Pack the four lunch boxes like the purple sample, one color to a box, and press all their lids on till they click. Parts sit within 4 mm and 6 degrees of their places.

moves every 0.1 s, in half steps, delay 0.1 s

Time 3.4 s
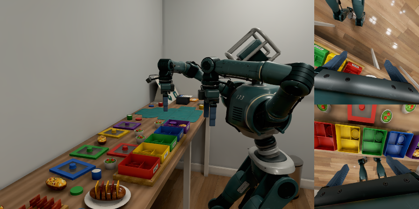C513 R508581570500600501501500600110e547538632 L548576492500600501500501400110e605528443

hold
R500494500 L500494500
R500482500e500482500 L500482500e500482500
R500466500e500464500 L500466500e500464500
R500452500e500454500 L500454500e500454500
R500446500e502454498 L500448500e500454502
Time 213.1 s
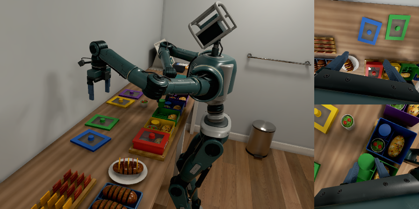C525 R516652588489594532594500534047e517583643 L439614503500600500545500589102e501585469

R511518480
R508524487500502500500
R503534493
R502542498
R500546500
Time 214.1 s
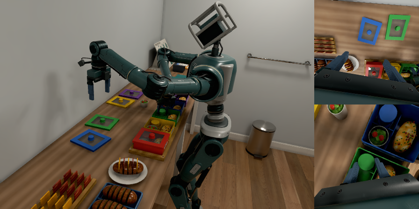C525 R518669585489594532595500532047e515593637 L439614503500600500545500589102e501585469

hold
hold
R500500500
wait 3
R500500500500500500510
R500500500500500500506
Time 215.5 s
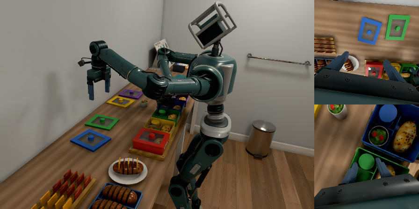C525 R518668585489594532595500532053e515592637 L439614503500600500545500589102e501585469

R438460544485520496500
R411474564479528495500
R396488574475532496500
R390498575475532496500
R388504576475532498500
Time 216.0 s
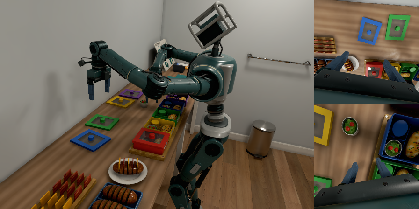C525 R497659600498598517599500511053e521589657 L439614503500600500545500589102e501585469

R388508576474534502500
R388512578474534504500
R388518576474532504500
R386524576475532506500
R397528566479530507500
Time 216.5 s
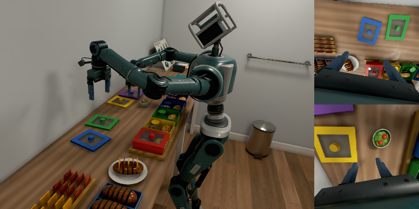C525 R467662621499600493598499480053e527597669 L439614503500600500545500589102e501585469

R413528556481526507500
R437524538487518506500
R461518522493512505500
R481510507
R492502501498502502500
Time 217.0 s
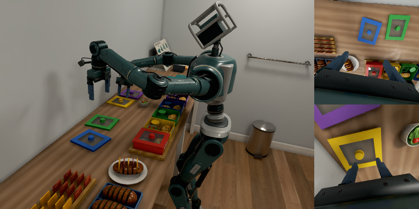C525 R450669633493598481593500462053e525605666 L439614503500600500545500589102e501585469

hold
hold
hold
R491506509500500500489
R482514517
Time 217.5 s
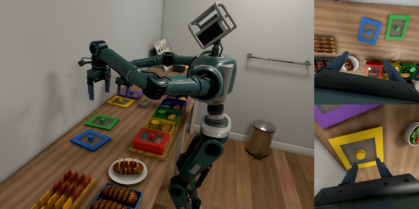C525 R449669633492598481593500462051e525605665 L439614503500600500545500589102e501585469

R484520517
R490524512
R493528507
R496530503
R500524500
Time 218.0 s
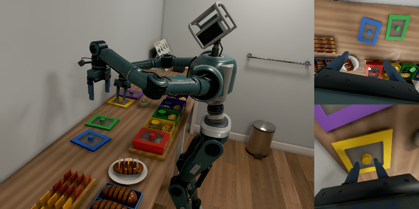C525 R446674636492598480593500462042e523608661 L439614503500600500545500589102e501585469

R500514498
R500506500
hold
hold
hold
R500498500500500500468
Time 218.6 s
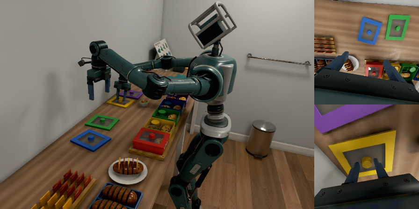C525 R446678637492598480593500462042e523610660 L439614503500600500545500589102e501585469

hold
hold
hold
hold
hold
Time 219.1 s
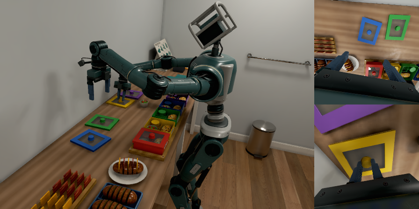C525 R446678637492598480593500462026e523610660 L439614503500600500545500589102e501585469

R500490498
R502474498
R513452480500498500500
R533432452500496500500
R552430427
R565444409500496498500e510462523
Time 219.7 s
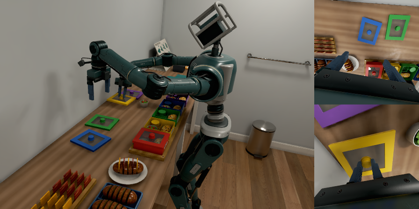C525 R449668631492598481593501463026e525605665 L439614503500600500545500589102e501585469

R573460396500494498500e501466508
R575470392500494498500
R577478391500496498500
R576480389500496498500
R578488389500496498500
